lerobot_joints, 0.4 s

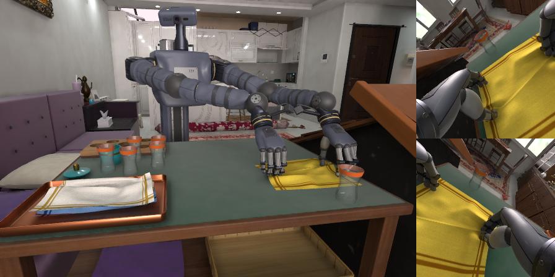R joints 78 -14 -89 27 47 -59 71, 733 64 14, 5 9 -100, 96 -27 2, 0, tips 16 46 121, 21 58 125, 4 53 123, -12 52 122, -28 55 109. L joints 69 16 -45 29 57 -53 -13, 782 239 15, 1 -4 -100, -96 27 -2, 68, tips 15 -4 124, 21 -87 126, 4 -88 125, -12 -87 122, -27 -87 110. Torso joints 577. Base. Camera 1234 -391 286, -88 40 -26, 41 91 0
{"right_j1.pos": 77.5, "right_j2.pos": -14.0, "right_j3.pos": -88.7, "right_j4.pos": 26.8, "right_j5.pos": 46.9, "right_j6.pos": -59.0, "right_j7.pos": 70.9, "right_grip.pos": 0, "right_thumb_x.pos": 16.0, "right_thumb_y.pos": 45.8, "right_thumb_z.pos": 121.2, "right_index_x.pos": 20.8, "right_index_y.pos": 58.3, "right_index_z.pos": 125.2, "right_middle_x.pos": 4.4, "right_middle_y.pos": 53.2, "right_middle_z.pos": 123.3, "right_ring_x.pos": -12.5, "right_ring_y.pos": 52.4, "right_ring_z.pos": 121.6, "right_little_x.pos": -27.6, "right_little_y.pos": 54.6, "right_little_z.pos": 109.3, "left_j1.pos": 69.1, "left_j2.pos": 16.1, "left_j3.pos": -44.6, "left_j4.pos": 29.5, "left_j5.pos": 57.0, "left_j6.pos": -52.7, "left_j7.pos": -13.5, "left_grip.pos": 71, "left_thumb_x.pos": 15.2, "left_thumb_y.pos": -3.6, "left_thumb_z.pos": 123.9, "left_index_x.pos": 21.4, "left_index_y.pos": -86.6, "left_index_z.pos": 125.6, "left_middle_x.pos": 3.9, "left_middle_y.pos": -87.5, "left_middle_z.pos": 125.2, "left_ring_x.pos": -12.5, "left_ring_y.pos": -87.5, "left_ring_z.pos": 122.0, "left_little_x.pos": -26.7, "left_little_y.pos": -86.7, "left_little_z.pos": 109.9, "t1.pos": 577.0, "forward.pos": 0.0, "left.pos": 0.0, "turn_left.pos": 0.0}

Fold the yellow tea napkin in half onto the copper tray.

{"right_j1.pos": 77.3, "right_j2.pos": -15.1, "right_j3.pos": -88.5, "right_j4.pos": 24.3, "right_j5.pos": 47.3, "right_j6.pos": -58.3, "right_j7.pos": 69.6, "right_grip.pos": 0, "right_thumb_x.pos": 17.3, "right_thumb_y.pos": 56.3, "right_thumb_z.pos": 116.5, "right_index_x.pos": 20.2, "right_index_y.pos": 47.1, "right_index_z.pos": 121.1, "right_middle_x.pos": 4.4, "right_middle_y.pos": 53.2, "right_middle_z.pos": 122.5, "right_ring_x.pos": -12.5, "right_ring_y.pos": 52.8, "right_ring_z.pos": 121.7, "right_little_x.pos": -27.7, "right_little_y.pos": 54.5, "right_little_z.pos": 109.3, "left_j1.pos": 69.2, "left_j2.pos": 15.5, "left_j3.pos": -44.3, "left_j4.pos": 27.6, "left_j5.pos": 57.4, "left_j6.pos": -51.6, "left_j7.pos": -14.9, "left_grip.pos": 51, "left_thumb_x.pos": 14.7, "left_thumb_y.pos": -9.4, "left_thumb_z.pos": 124.4, "left_index_x.pos": 20.9, "left_index_y.pos": -83.1, "left_index_z.pos": 125.6, "left_middle_x.pos": 3.9, "left_middle_y.pos": -85.0, "left_middle_z.pos": 125.2, "left_ring_x.pos": -12.5, "left_ring_y.pos": -82.1, "left_ring_z.pos": 122.0, "left_little_x.pos": -27.7, "left_little_y.pos": -84.2, "left_little_z.pos": 108.9, "t1.pos": 576.6, "forward.pos": 0.0, "left.pos": 0.0, "turn_left.pos": 0.0}
